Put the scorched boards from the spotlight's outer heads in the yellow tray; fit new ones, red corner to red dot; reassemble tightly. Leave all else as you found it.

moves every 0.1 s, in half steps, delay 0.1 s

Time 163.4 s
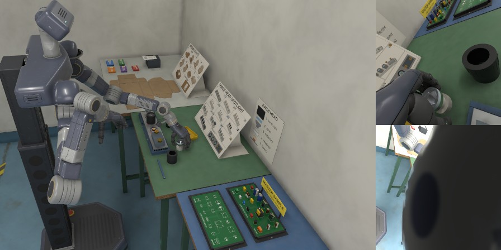C535 R433687490500600500541499591096t515488623i521606624m504606625r487607622l472604602e409696420 L505774582502600499410502544057t515489624i521418626m504418625r488417622l472415609e407715616

hold
hold
Lt500495500i500504500m500504500r500504500l500504500
Lt500487500i500511500m500512500r500512500l500511500
Lt500487500i500512500m500512500r500512499l500511500
Lt500498500i500501500m501500500r500505499l500505500
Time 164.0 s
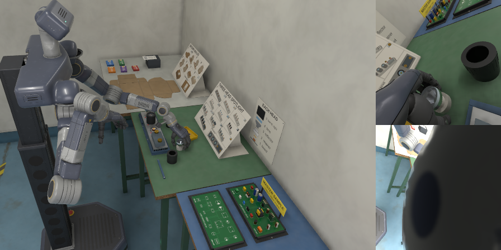C535 R433687490500600501541499591096t515488623i521606624m504606625r487607622l472604602e409696420 L505774582502600499411502545041t515481624i521425626m504426625r488426622l472423609e407715616

Lt500495499i500503499m500500499r500504500l500505500
Lt501490498i500505499m500502499
Lt501489498i500507499m500504500r500503500
Lt500494499i500505499r500502500l500502500
hold
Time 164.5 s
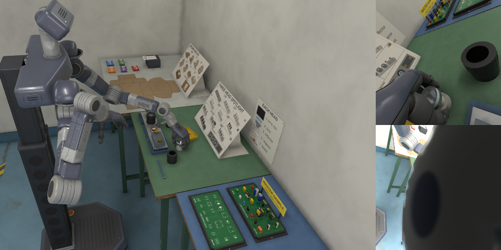C535 R433687490500600501541499591096t515488623i521606624m504606625r487607622l472604602e409696420 L505774582502600499411502545034t515476624i521428625m504427625r488432622l472430609e407715616

Lm500503499
hold
hold
L497492500
L497482500
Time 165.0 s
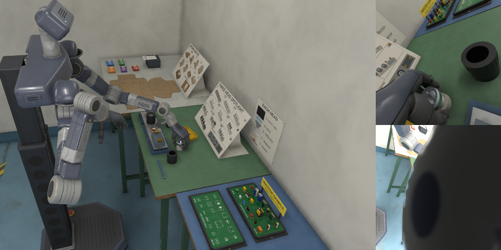C535 R433687490500600501541499591096t515488623i521606624m504606625r487607622l472604602e409696420 L505774582502600499411502545034t515477624i521429625m504428625r488433622l472431609e407715616

L498472501t501492499i500505500r500501500l500501500
L497466503
L491456505500498500500i500505499m500503499
L483448511500496500500t501491498i500506498m500504499r500502500l501501500
L471446522500492500500t501490498
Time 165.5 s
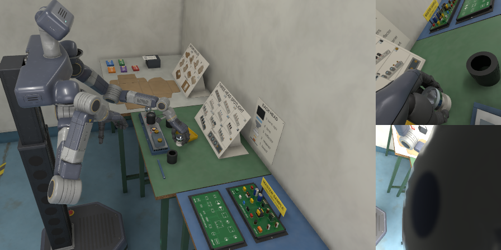C535 R433687490500600501541499591096t515488623i521606624m504606625r487607622l472604602e409696420 L504763583503600500410503543033t515477624i521429625m504428625r488434622l472432610e405715618

L459448529498488501500t501489498i499506499m500504499
L444454540498484501500m500505499
L431464548500482500500t501488498i499507499e434524515
L425474554500478500500e426528505
L422482556500478500500e424532491
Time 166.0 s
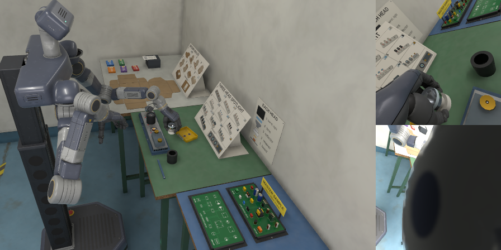C535 R433687490500600501541499591096t515488623i521606624m504606625r487607622l472604602e409696420 L488752595503600499404503528033t515476624i521429625m503428625r488435622l473433610e389721622

L420492555500478503500
L423502555500478503500
L431512548500480500500
L440518541500482500500
L455524530500488503500
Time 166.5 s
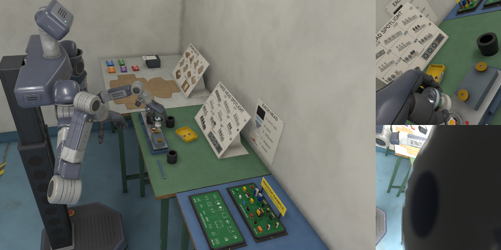C535 R433687490500600500541499591096t515488623i521606624m504606625r487607622l472604602e409696420 L469753609504600500400504508033t515476625i521429625m503428625r488435622l473433610e369730610

L472528519500494503500
L485530510501496502500
L493528504
L496516501t500489497m501505499
hold
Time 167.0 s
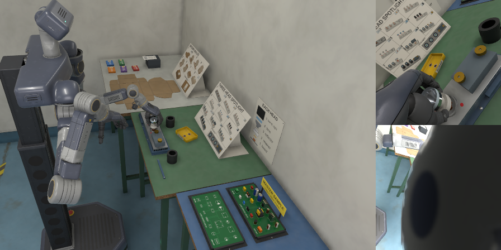C535 R433687490500600500541499591096t515488623i521606624m504606625r487607622l472604602e409696420 L465760612503600500400503504033t515476624i521429625m504428625r488435622l473433610e365733602

hold
hold
L500506497511500501500
L502512493523500502500
L502510493521500500500
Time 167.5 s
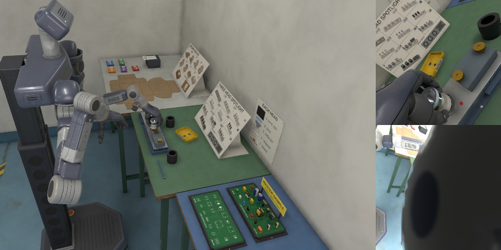C535 R433687490500600500541499591096t515488623i521606624m504606625r487607622l472604602e409696420 L465761612502600508400501504033t515476624i521429625m504428625r488435622l473433610e365733601

L500508494517500499500
L497508497
L497506500e497500500
L497506500
L497504500
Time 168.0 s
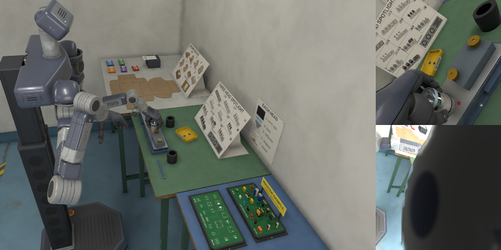C535 R433687490500600501541499591096t515488623i521606624m504606625r487607622l472604602e409696420 L466763611502599516400502504033t515476624i521429625m504428625r488435622l473433610e364733598

L497504497
L497504497
L497504500494500500500
L498504504487500500500
L500504506484500500500
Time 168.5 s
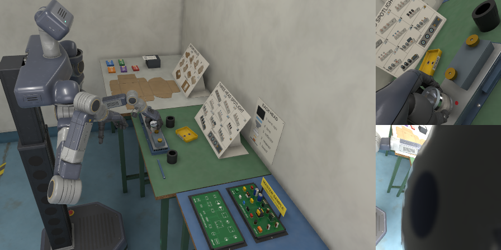C535 R433687490500600501541499591096t515488623i521606624m504606625r487607622l472604602e409696420 L465765611502599511400502504033t515477624i521429625m504428625r488435622l473433610e364733598

L500502506484500500500
L498500504490500501500
L497500503
hold
hold
L498496501
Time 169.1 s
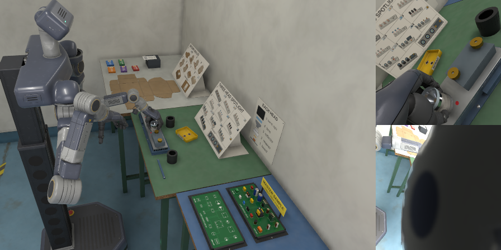C535 R433687490500600501541499591096t515488623i521606624m504606625r487607622l472604602e409696420 L466765611502600504400502504033t515477624i521429625m504429625r488435622l473433610e365733601

L498490501
L498484501
L498484501
L498484501
L497486500
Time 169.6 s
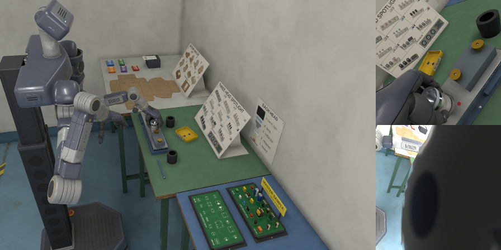C535 R433687490500600500541499591096t515488623i521606624m504606625r487607622l472604602e409696420 L466762611502600504400501504033t515477624i521429625m504428625r488435622l473433610e365732603

L497492500
hold
hold
L499502498506500498500
L497504497513500497500
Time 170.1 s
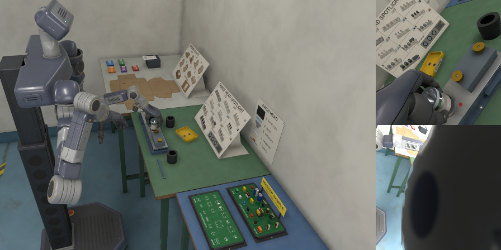C535 R433687490500600500541499591096t515488623i521606624m504606625r487607622l472604602e409696420 L466761612502600505400502504033t515477624i521429625m504428625r488435622l473433610e365733602

L497506497516500497500
L497506497514500498500
L497506497
L497506500
L497506500
